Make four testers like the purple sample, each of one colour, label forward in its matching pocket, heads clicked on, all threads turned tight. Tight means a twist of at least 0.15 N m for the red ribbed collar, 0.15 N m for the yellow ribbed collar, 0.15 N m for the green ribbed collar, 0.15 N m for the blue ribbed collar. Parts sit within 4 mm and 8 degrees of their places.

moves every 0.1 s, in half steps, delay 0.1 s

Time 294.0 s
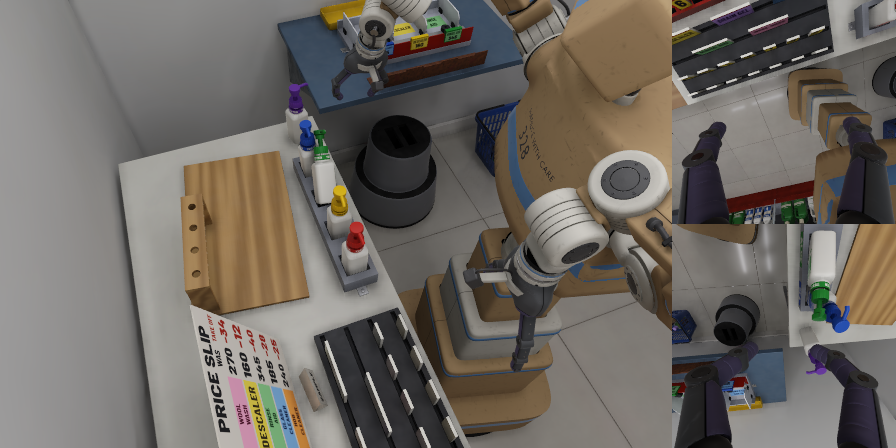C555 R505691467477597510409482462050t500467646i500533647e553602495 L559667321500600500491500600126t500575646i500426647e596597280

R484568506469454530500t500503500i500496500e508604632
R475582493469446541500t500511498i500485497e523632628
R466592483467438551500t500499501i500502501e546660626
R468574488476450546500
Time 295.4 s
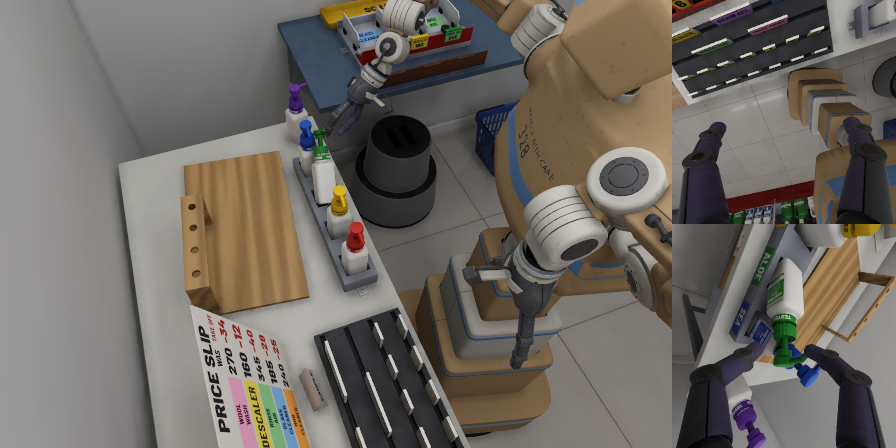C555 R496713463445577467453439436045t500469646i500531647e564639529 L559667322500600500491500600126t500575646i500426647e596597280

hold
hold
R502508490
R500518480502500501500
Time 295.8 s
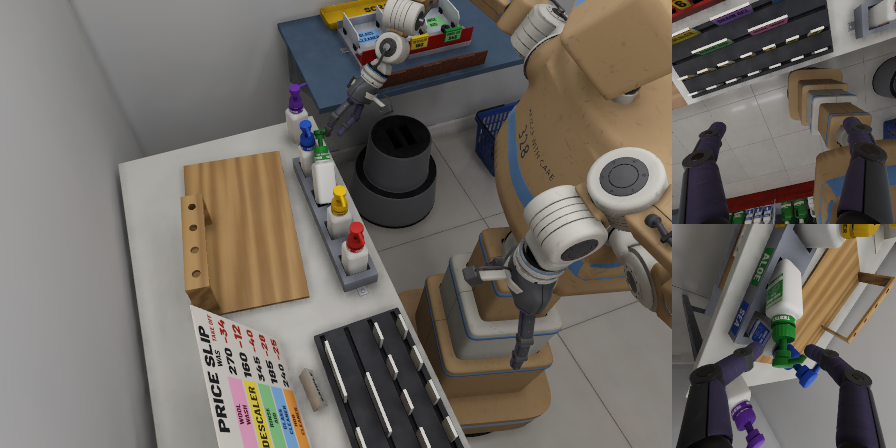C555 R496714462445577467453439436045t500469646i500531647e563640529 L559667322500600500491500600126t500575646i500426647e596597280

R489528480
R477532483
R472530488
R477524492
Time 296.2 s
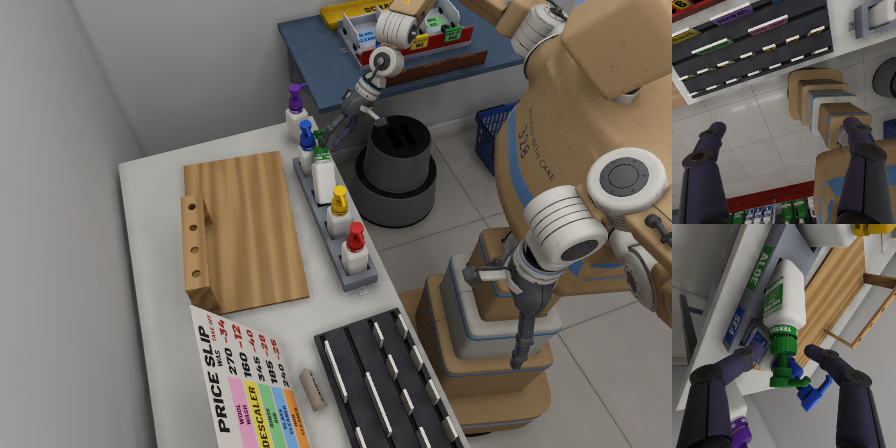C555 R491721459445577467453439436045t500469646i500531647e556642524 L559667322500600500491500600126t500575646i500426647e596597280

R482518497
R486512496
R494506498
hold
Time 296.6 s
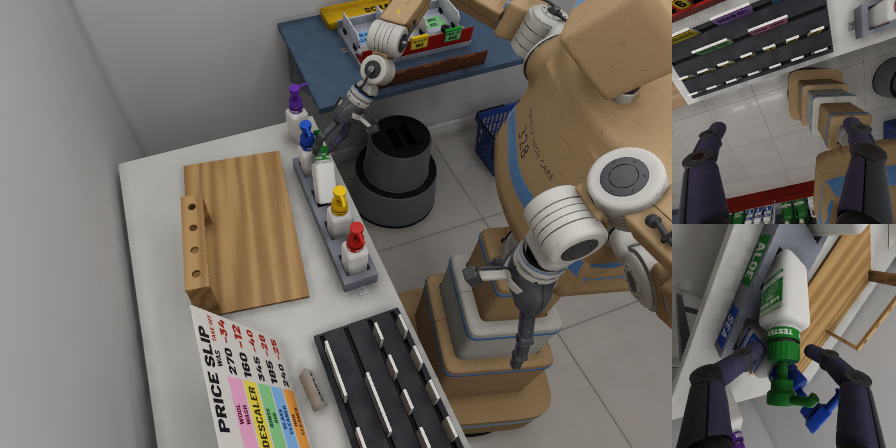C555 R488724458445577467453439436045t500469646i500531647e554644522 L559667322500600500491500600126t500575646i500426647e596597280

hold
R502496501t500505500i500495500
hold
Rt500506500i500495500
Rt500506500i500495500
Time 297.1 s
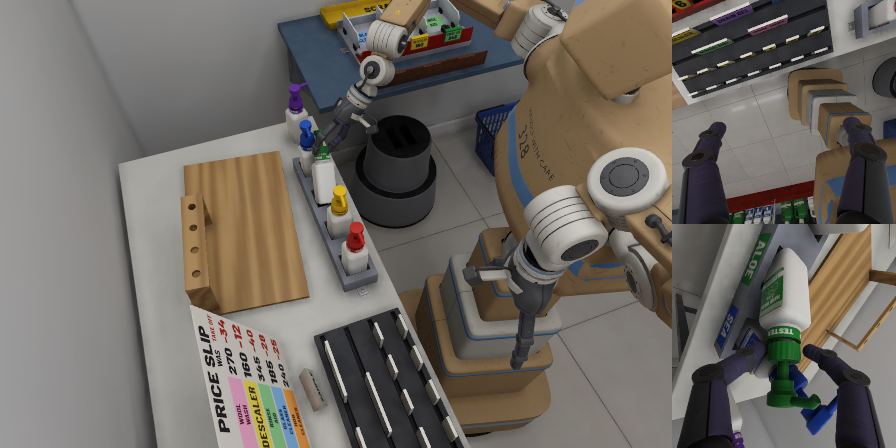C555 R488724458445577467453439436036t500474646i500526647e554644522 L559667322500600500491500600126t500575646i500426647e596597280

Rt500506500i500495500
Rt500501500i500499500
Rt500509496i500485495
Rt500519492i500471488
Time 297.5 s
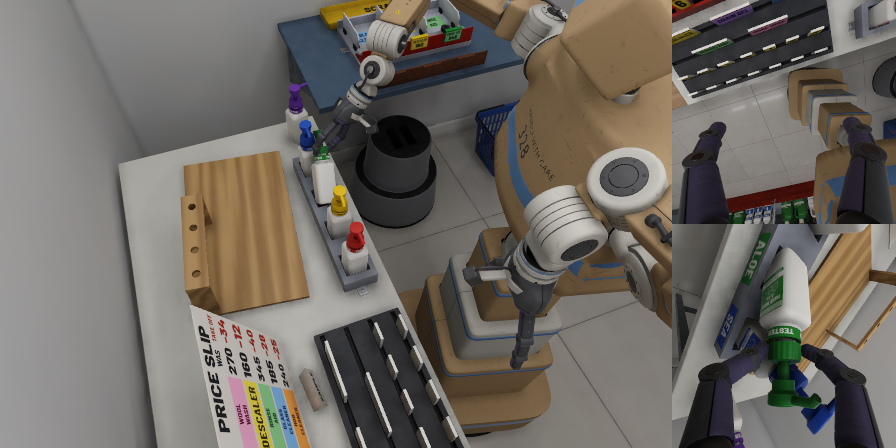C555 R488724458445577467453439436031t500477646i500524646e554644523 L559667322500600500491500600126t500575646i500426647e596597280

Rt500526488i500462481
Ri500464482
Rt500526489i500464483
Rt500525489
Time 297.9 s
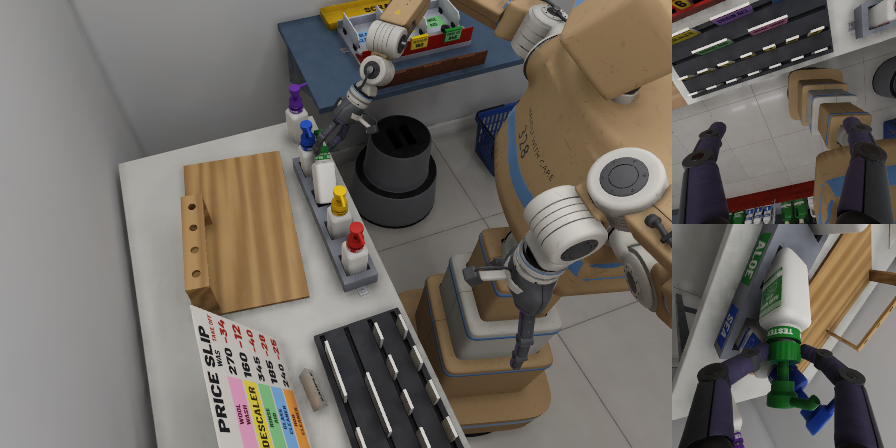C555 R488724458445577467453439436028t500478645i500523646e554644522 L559667322500600500491500600126t500575646i500426647e596597280

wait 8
R503488497502500501500
R503480493508500501500
R503470482516500503500
R505464474526500505500
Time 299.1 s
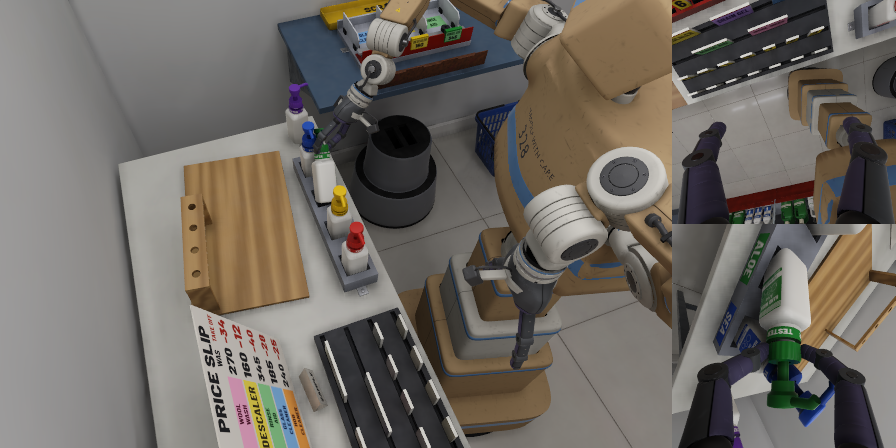C555 R488720456444579474454444431028t500478645i500523646e551641520 L559667322500600500491500600126t500575646i500426647e596597280

R507460464539500506500e437436408
R507458457548500505500e428424369
R507460453553500508500e433430336
R507464449557500509500e449444315
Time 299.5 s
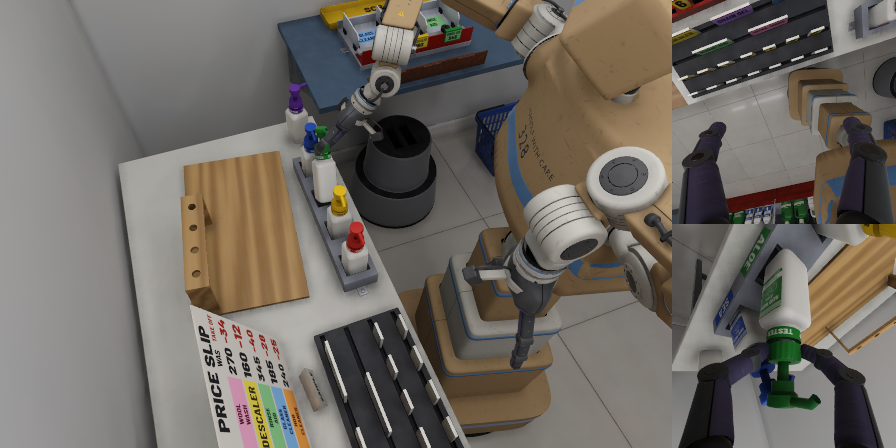C555 R489713449441581497457465417028t500478645i500523646e538627495 L559667322500600500491500600126t500575646i500426647e596597280

R509470449553500508500e472460312
R510476452551500509500e497468316
R507484464538500508500e513478353
R507490475526500505500e519490395
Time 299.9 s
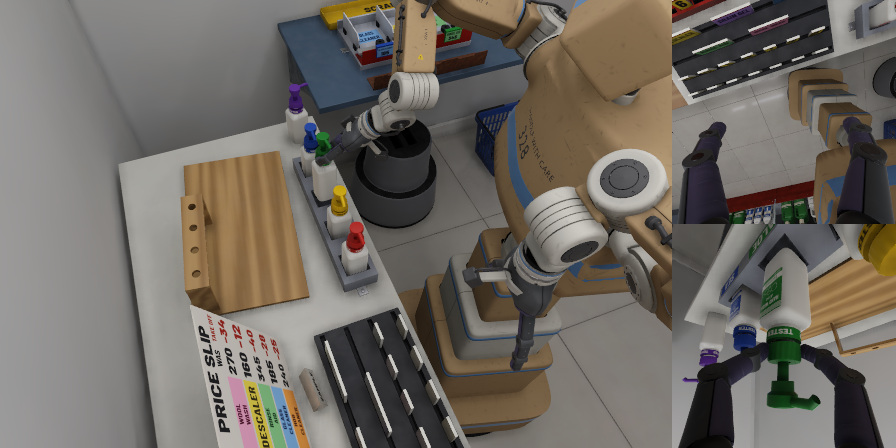C555 R490708439436572526458495409028t500478645i500523646e536619459 L559667321500600500491500600126t500575646i500426647e596597280

R506494487514500502500e513498440
R502498494508500501500
hold
hold
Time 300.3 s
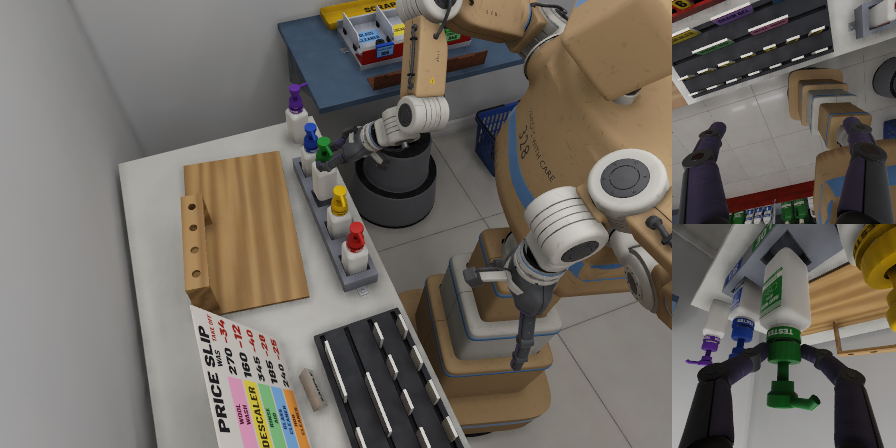C555 R490708437436571530458500409028t500478645i500523646e538619451 L559667321500600500491500600126t500575646i500426647e596597280

hold
R504496502
hold
R503498503
R502498505
hold
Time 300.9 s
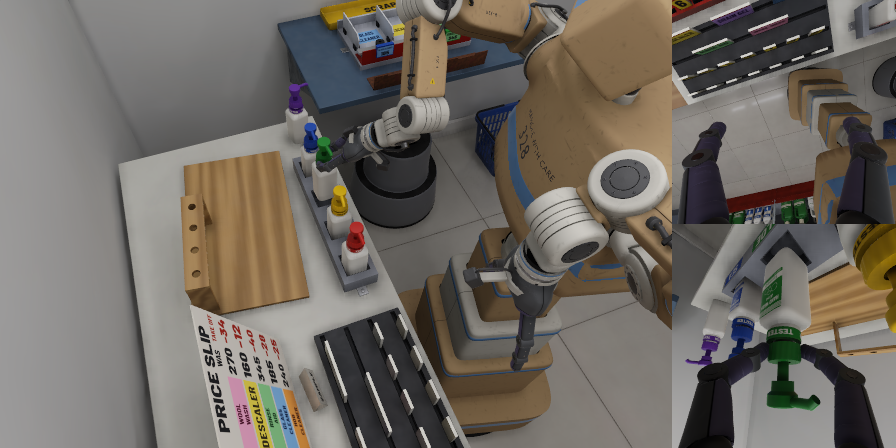C555 R490708437436571529458500409028t500478645i500523646e538619451 L559667321500600500491500600126t500575646i500426647e596597280

R503496503
hold
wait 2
R502514501500508500500
R502530501502514501500
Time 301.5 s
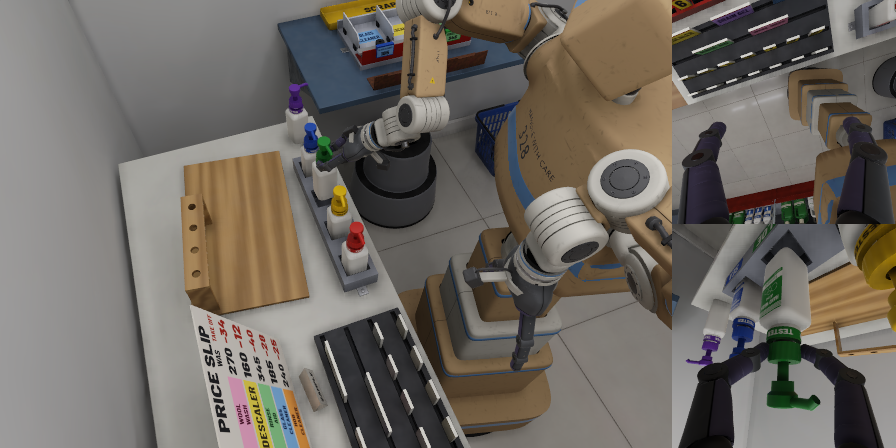C555 R490708437436570530458500409028t500478645i500523646e538620450 L559667321500600500491500600126t500575646i500426647e596597280

R502542501502510501500
R501546503500504500500
R503540503
R503528503
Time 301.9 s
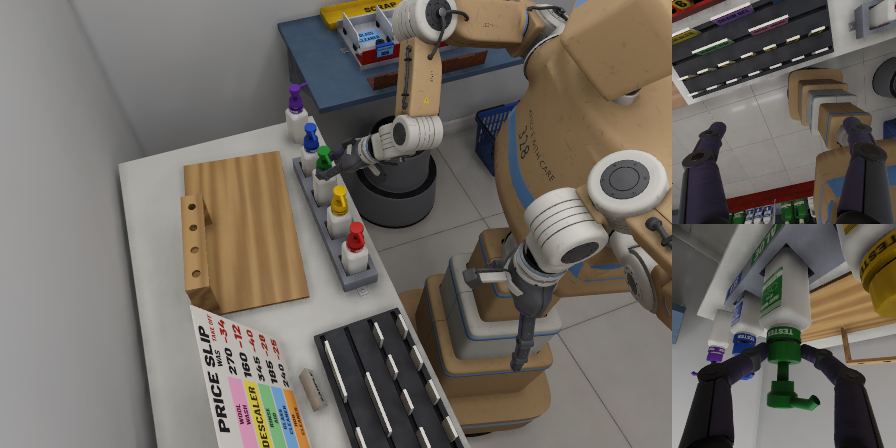C555 R490718437438570535452501412028t500478645i500523646e536629446 L559667321500600500491500600126t500575646i500426647e596597280

R504514502
hold
hold
hold
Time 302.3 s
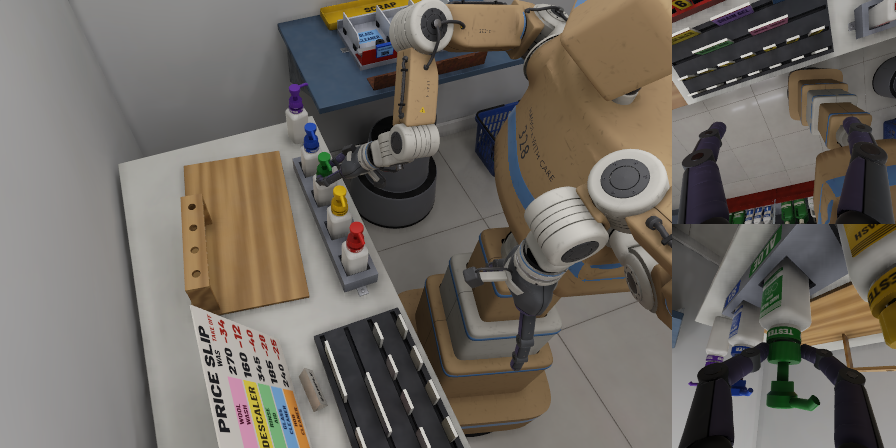C555 R490721437438570534452501412028t500478645i500523646e536630445 L559667321500600500491500600126t500575646i500426647e596597280

Rt500513496i500480494
Rt500501500i500499500
Rt500498500i500502500
Rt500496500i500504500
Rt500490500i500510500
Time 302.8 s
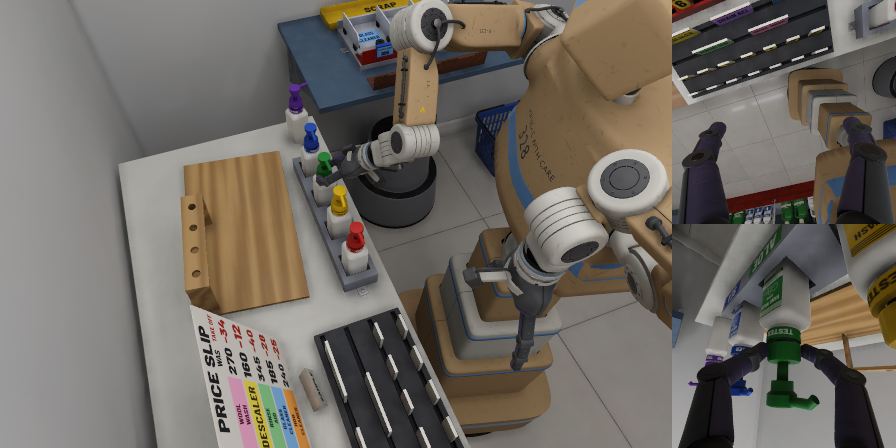C555 R490721437438570534452501412033t500475646i500525646e536630445 L559667321500600500491500600126t500575646i500426647e596597280

Rt500486500i500512500
Rt500490500i500509500
Rt500496500i500504500
hold
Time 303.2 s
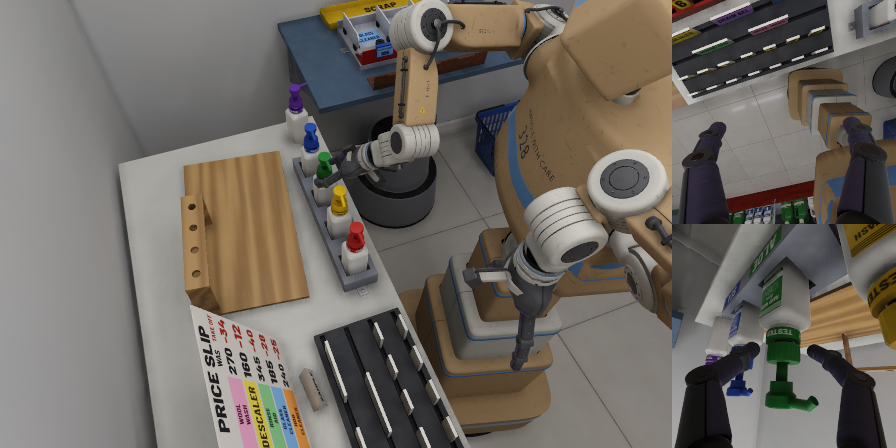C555 R490721437438570534452501412056t500463646i500536646e536630445 L559667321500600500491500600126t500575646i500426647e596597280

hold
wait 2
R505488498
R511478496
R515470491
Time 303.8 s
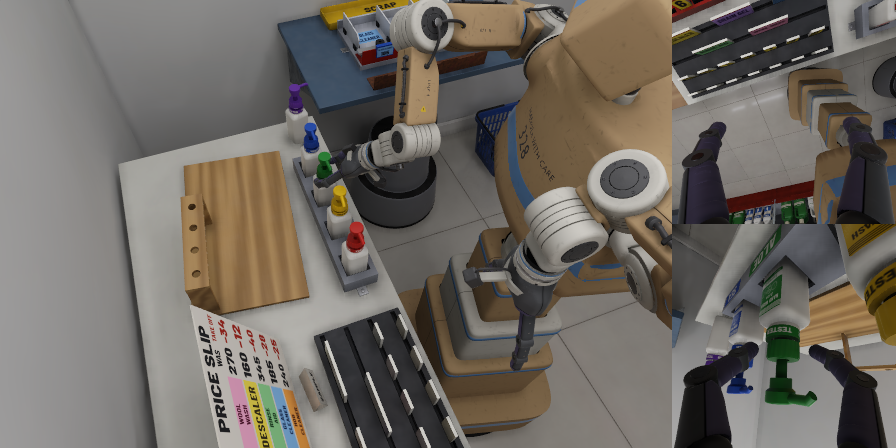C555 R491719437438570534452501412056t500463646i500536646e536629445 L559667321500600500491500600126t500575646i500426647e596597280

R517466490e513472490
R521462487e521464483
R528460486e525460478
R532454486e525460482
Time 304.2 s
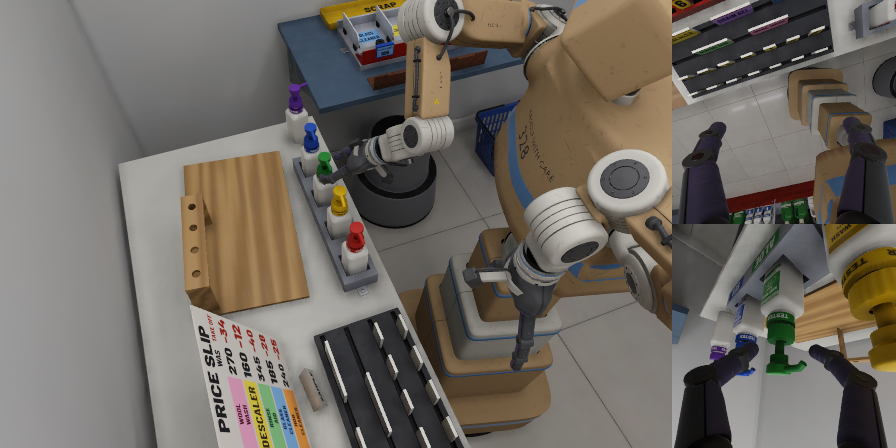C555 R495711433437570534453501412056t500463646i500536646e540621442 L559667321500600500491500600126t500575646i500426647e596597280

R532446487t500494500i500506500e530454487
R528436490t500491500i500510500e532448496
R524428491e531448505
R518440495t500495500
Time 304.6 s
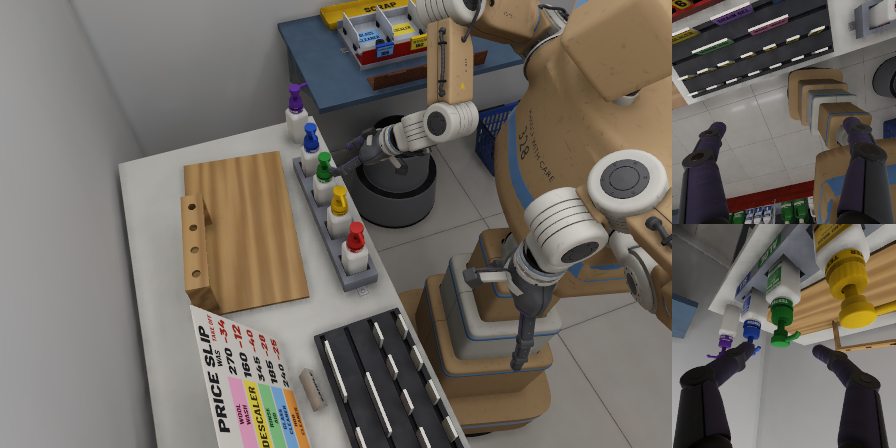C555 R501698430437570534453500412071t500456646i500543646e547610441 L559667321500600500491500600126t500575646i500426647e596597280

R512458497i500502500
R507478499
hold
R501496503
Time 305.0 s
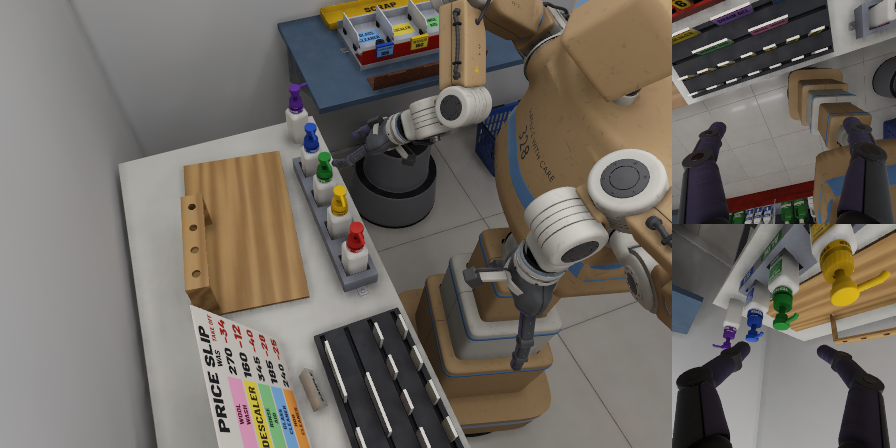C555 R502693430438570534452501412075t500454646i500545646e549606442 L559667321500600500491500600126t500575646i500426647e596597280

hold
R502498501498502499500t500506500i500494500
R500498496490506493500t500512500i500488500e502490512
R497496488475510487500t500512500i500488500e502480531
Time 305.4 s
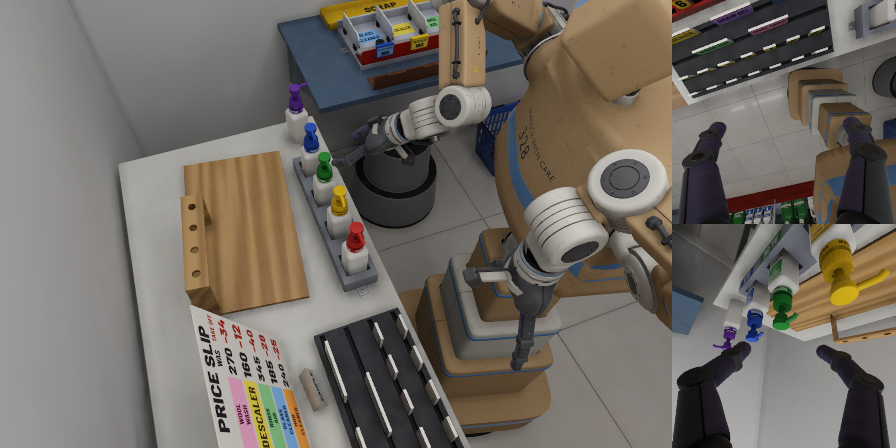C555 R502693429440573533451499413065t500459646i500541646e549606443 L559667321500600500491500600126t500575646i500426647e596597280

R494498478460516476500t500503500i500495500e487484560
R491502470447524466500t500511498i500483497e469504582
R486508466440532457500t500504499i500494499e455530589
R485514463439536450500t500515497i500480495
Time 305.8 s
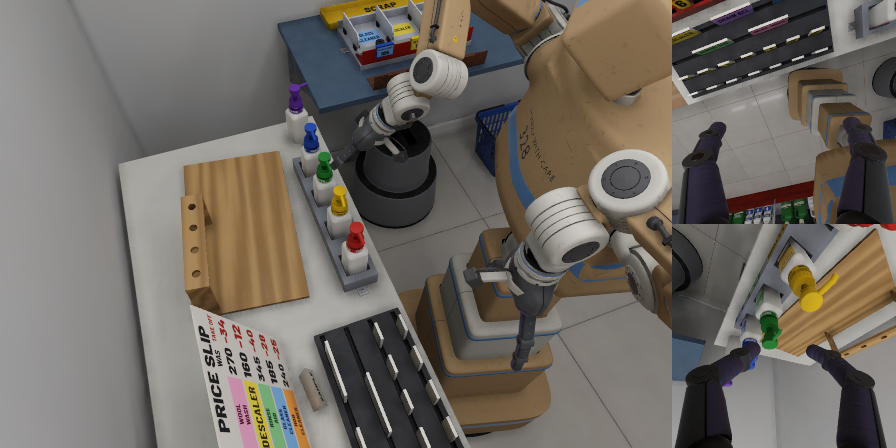C555 R500694422464592512434484427039t500470645i500526645e544606458 L559667321500600500491500600126t500575646i500426647e596597280

R488516467443536450500t500498501i500505501
R491516470451534451500i500507502
R494516478465526461500
R495512487477518473500
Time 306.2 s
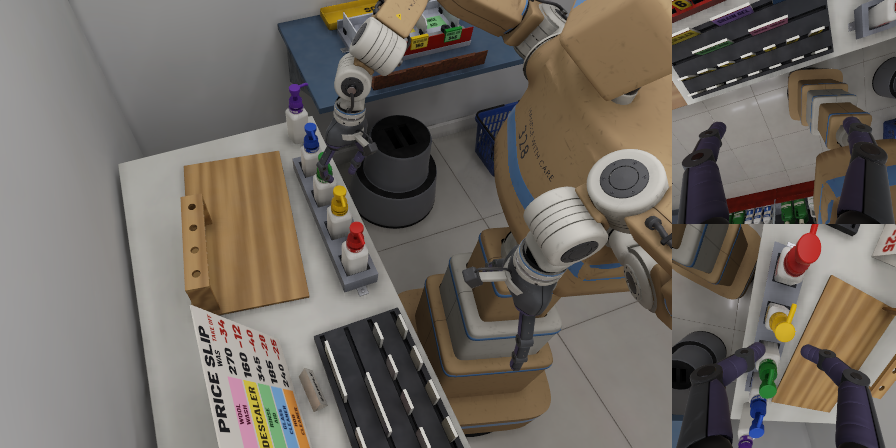C555 R498699414499598482413490452045t500469646i500531647e537617467 L559667321500600500491500600126t500575646i500426647e596597280

R501506494487510486500
R503500499t500499500
hold
hold
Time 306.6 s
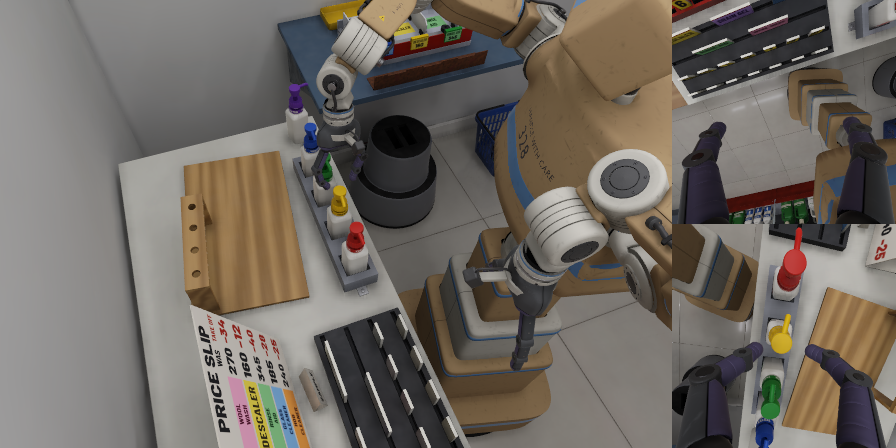C555 R498699413502598478411492455047t500468646i500531647e535620468 L559667321500600500491500600126t500575646i500426647e596597280

R503516503
R503534503t500505500i500495500
R503540503
R503536503i500495500
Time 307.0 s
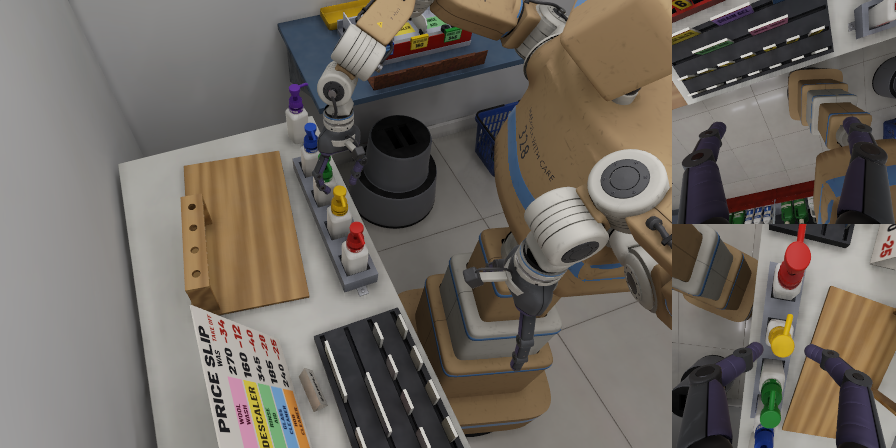C555 R498705413502598478411492455040t500471646i500529647e534623469 L559667321500600500491500600126t500575646i500426647e596597280

R504522502t500505500i500495500
Rt500505500i500495500
Ri500495500
Rt500505500i500495500
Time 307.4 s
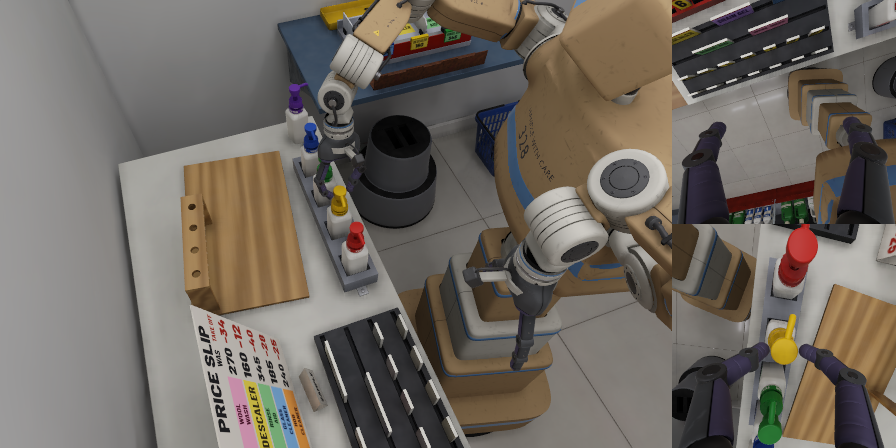C555 R498708413502598478411492455029t500477646i500523647e533625469 L559667321500600500491500600126t500575646i500426647e596597280

Rt500505500i500495500
Ri500498500
Rt500510496i500483494
Rt500521490i500466483
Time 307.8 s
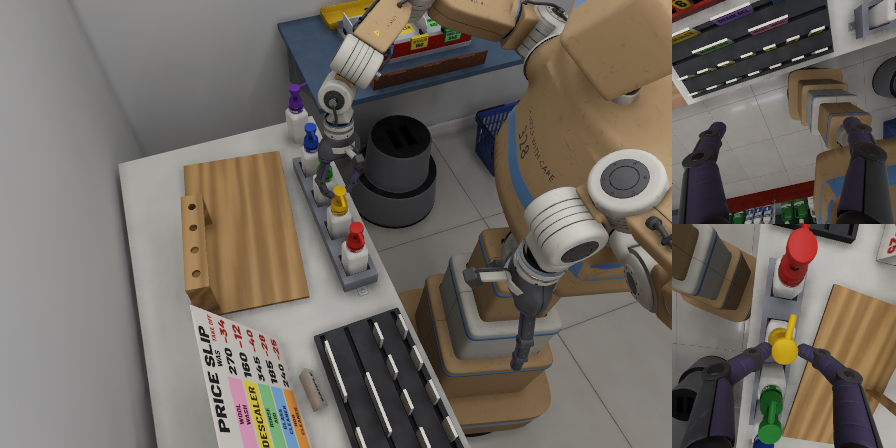C555 R498708413502598478411492455025t500480646i500521647e533625469 L559667321500600500491500600126t500575646i500426647e596597280

Rt500530484i500455472
Ri500457473
R501498503501498498500i500456473
R501498503501488492500t500529485
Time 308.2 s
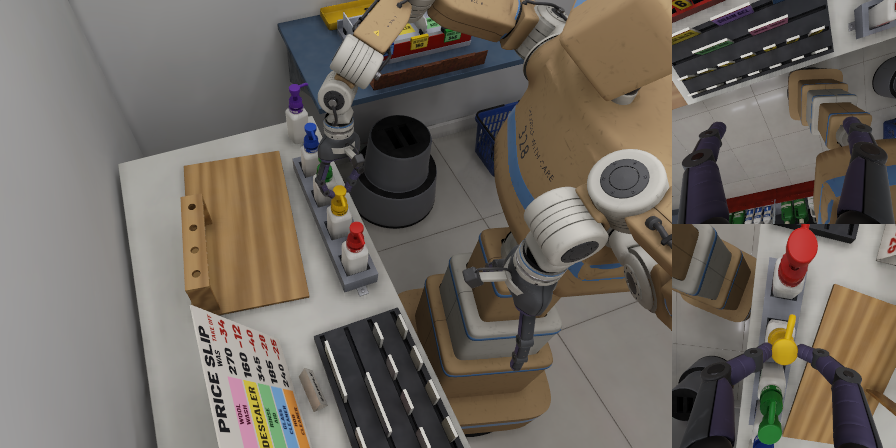C555 R498708413503598478411492455022t500481645i500520646e533625468 L559667321500600500491500600126t500575646i500426647e596597280

R499498502500480485500
R497498501502476481500
R497498501501476483500
R500498500500484489500
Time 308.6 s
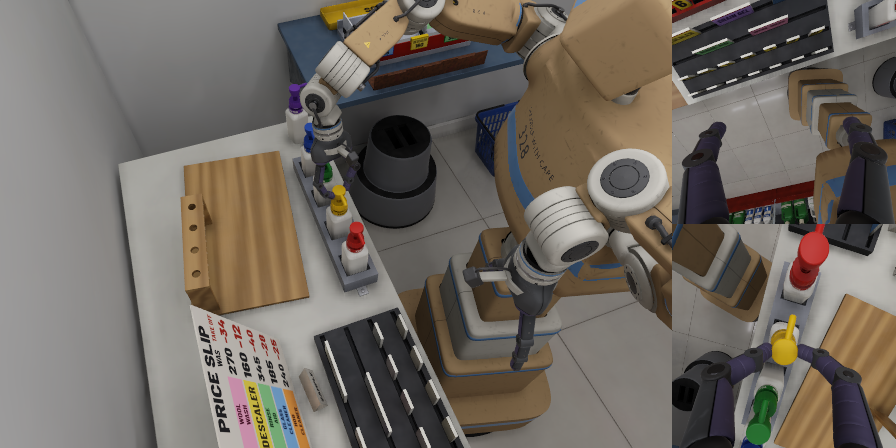C555 R497708413519596481420504440022t500481645i500520646e534627456 L559667321500600500491500600126t500575646i500426647e596597280

hold
R505506504501506503500
R507514505499514506500
R505512504499512506500
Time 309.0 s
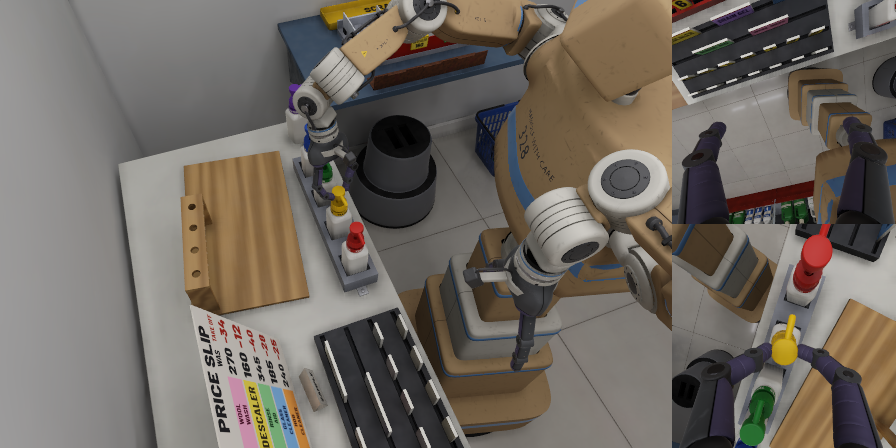C555 R498709413517597480418502443022t500481645i500520646e533628457 L559667321500600500491500600126t500575646i500426647e596597280

Rt500523490i500465483
R503504503t500508497i500487496
R503500503t500499500i500501500
R503498503t500497500i500503500
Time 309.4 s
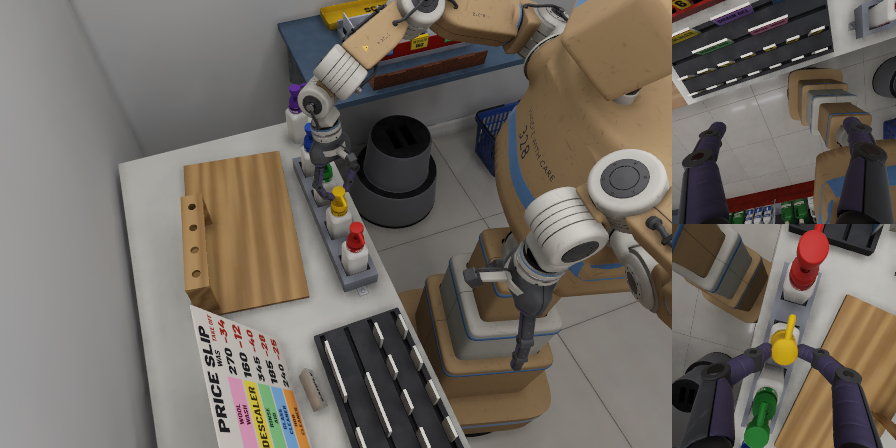C555 R497709413516597480417502444025t500479645i500521646e533628459 L559667321500600500491500600126t500575646i500426647e596597280

R506498502t500495500i500505500
R506498502t500491500i500509500
Rt500491501
Rt500495501i500505500
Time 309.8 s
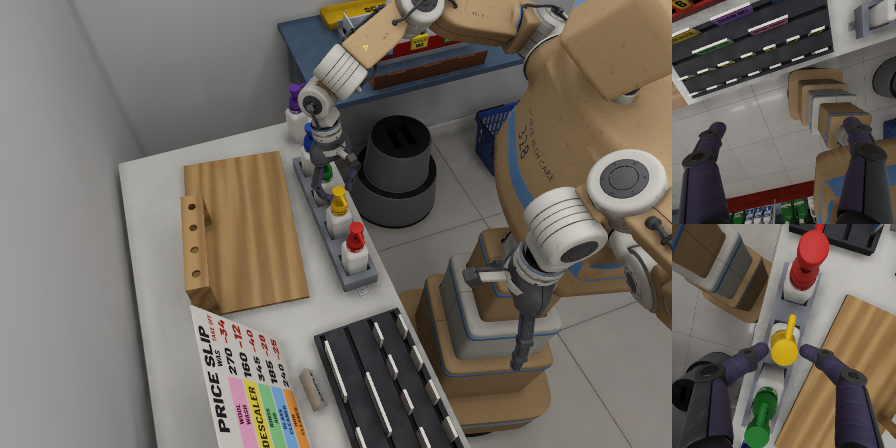C555 R498709413516597480417502444040t500471645i500528646e533628459 L559667321500600500491500600126t500575646i500426647e596597280

Ri500501500
R503494503t500494500i500506500
R503480503t500492500i500508500
R506462507498500499500t500495500i500505500
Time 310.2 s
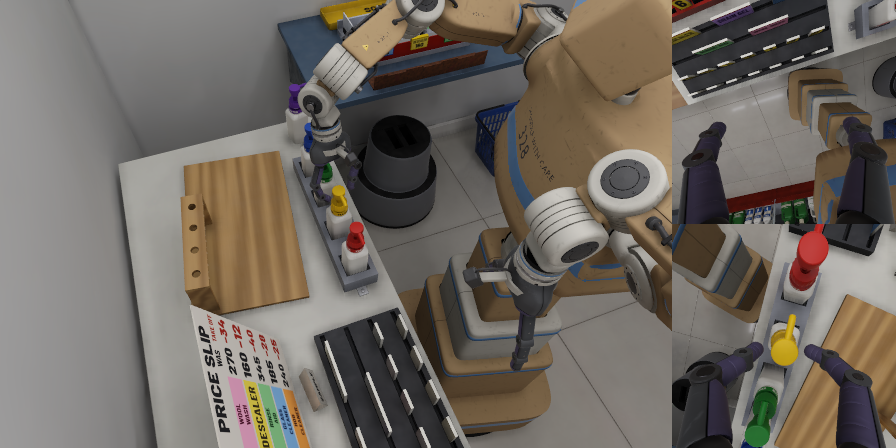C555 R498707413516597480417502444054t500464646i500535646e533627459 L559667321500600500491500600126t500575646i500426647e596597280

R520446524491500505500t500489500i500512500e509462560
R537436544482500512500e515456628
R554436567473500517500t500492500
R562442579468500519500
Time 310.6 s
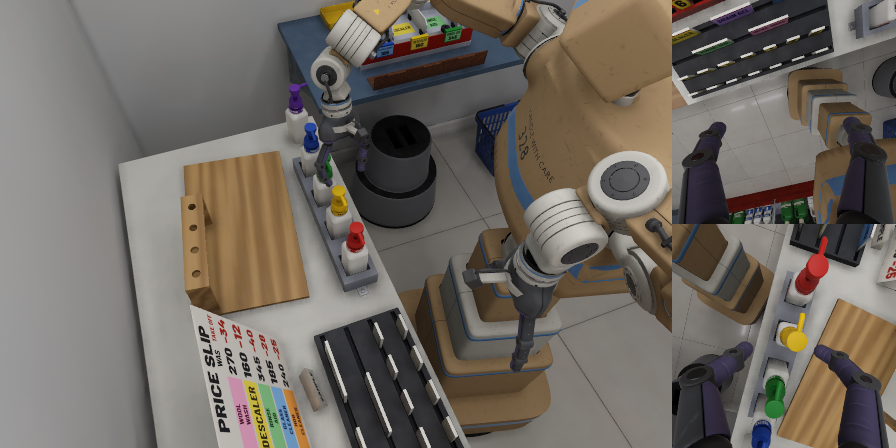C555 R504696421508595469417489445072t500455646i500544647e537619483 L559667321500600500491500600126t500575646i500426647e596597280

R554456567471498516500
R536472542483498510500
R519486517491500505500
hold
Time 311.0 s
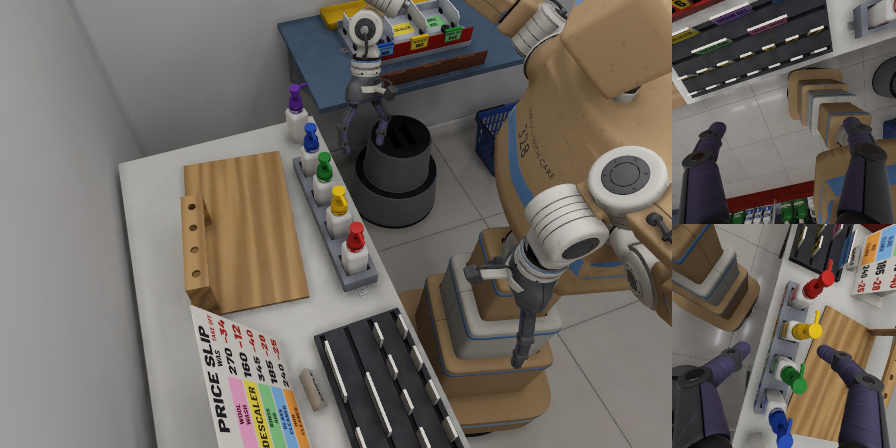C555 R511689431499589455419473448074t500454646i500545646e546621506 L559667322500600500491500600126t500575646i500426647e596597280

hold
hold
hold
hold
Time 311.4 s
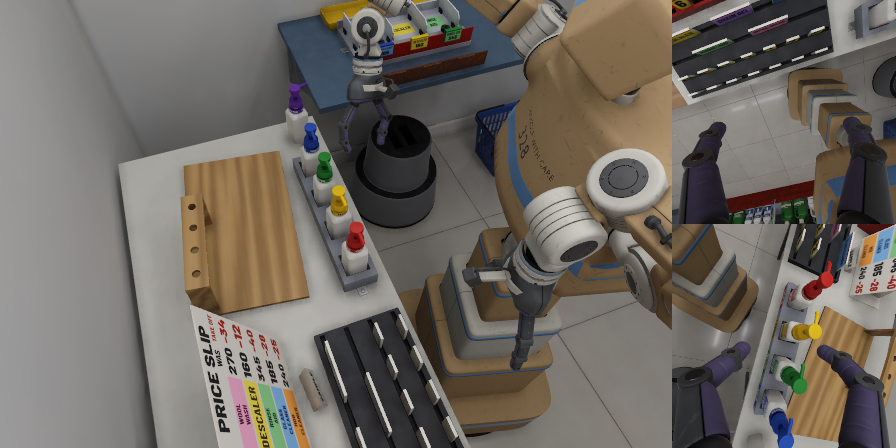C555 R512689430500589455419473448074t500454646i500545646e546622506 L559667321500600500491500600126t500575646i500426647e596597280

hold
hold
hold
hold
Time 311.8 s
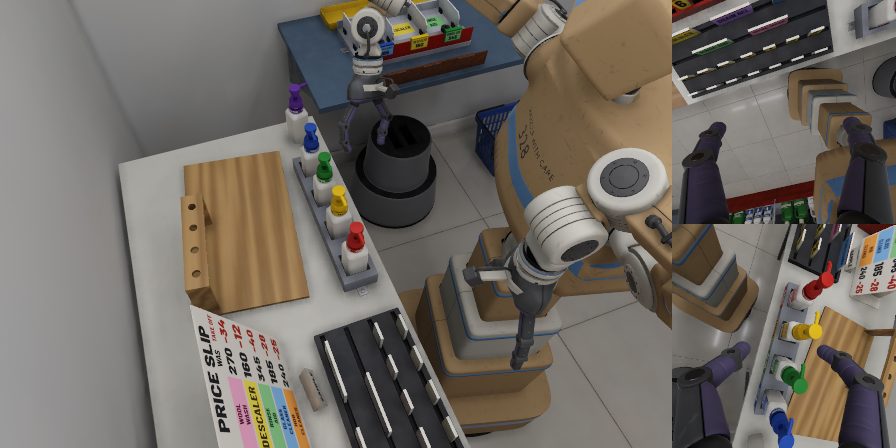C555 R512689430500589455419473448074t500454646i500545646e546622506 L559667321500600500491500600126t500575646i500426647e596597280

hold
hold
hold
hold
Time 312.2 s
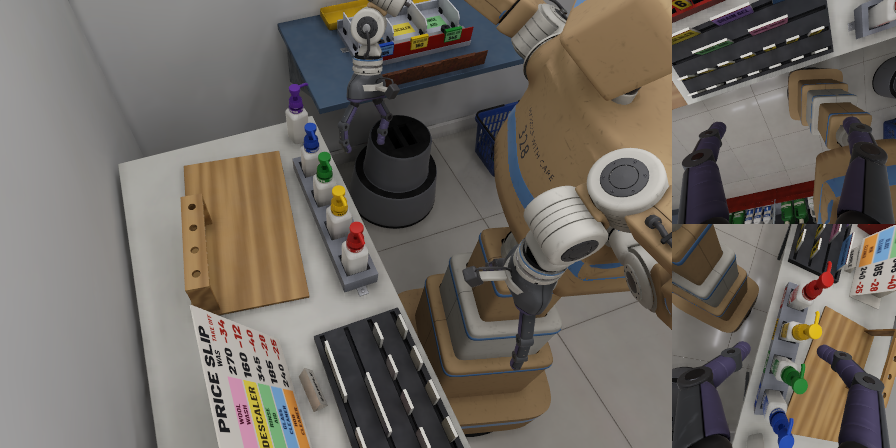C555 R512689430500589455419473448074t500454646i500545646e546622506 L559667321500600500491500600126t500575646i500426647e596597280

done
